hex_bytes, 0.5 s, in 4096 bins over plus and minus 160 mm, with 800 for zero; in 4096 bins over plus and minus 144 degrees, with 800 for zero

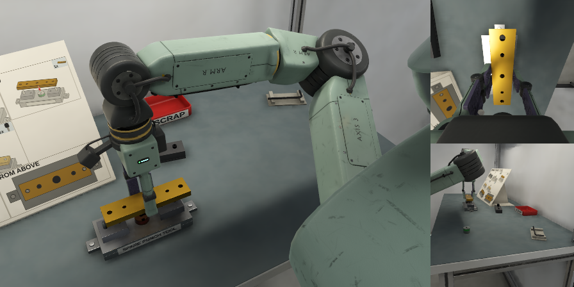R -135 503 463, 0 100 1, 46 0 -89, 40. Base. Camera 587, -2 64 77, 100 2 0

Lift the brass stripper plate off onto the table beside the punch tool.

C0CA0D7DB800800800C01800800800
